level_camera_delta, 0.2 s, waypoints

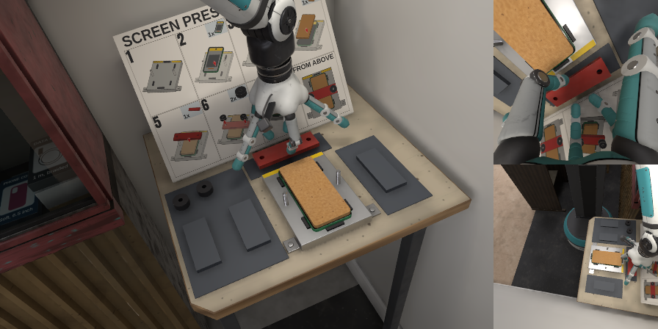R -14 524 572, 0 100 0, -36 0 93, 47, tips 0 -31 147, 110 -36 132, 19 26 147, -19 26 147, -112 -37 130. Camera 575, -12 71 69, 99 17 0

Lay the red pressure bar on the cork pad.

R500503501500500500500t500500500i503499497m500500500r500500500l500500500
